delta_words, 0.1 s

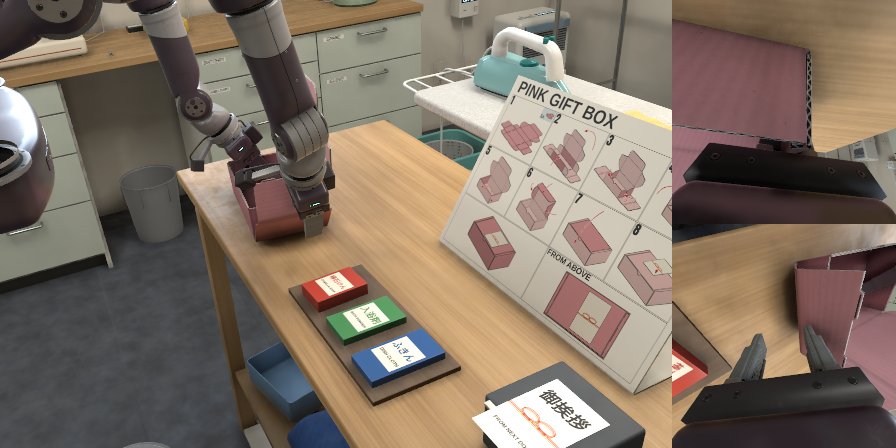R -86 520 941, -6 86 51, -33 -50 80, 53. L -177 572 1218, 54 82 18, -32 0 95, 13. Base. Camera 596, -4 50 87, 100 7 0

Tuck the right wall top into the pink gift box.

R left 11 up 3 away 43 tipaway 5 ccw 1 tipleft 1 open 5 L right 1 down 5 near 1 tipright 1 close 9 B500500500
